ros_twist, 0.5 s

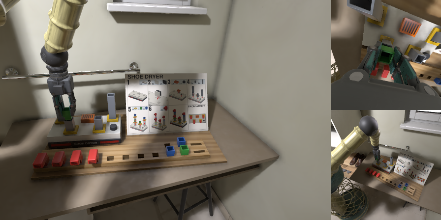R 635 32 182, 1 0 -100, 49 -87 0, 31. Camera 72 -561 633, 83 24 -51, 32 -95 6

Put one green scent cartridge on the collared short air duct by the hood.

twist: {linear: {x: 0.001, y: 0.000, z: -0.022}, angular: {x: 0.00, y: 0.00, z: 0.00}}
gripper: {position: 0.025}
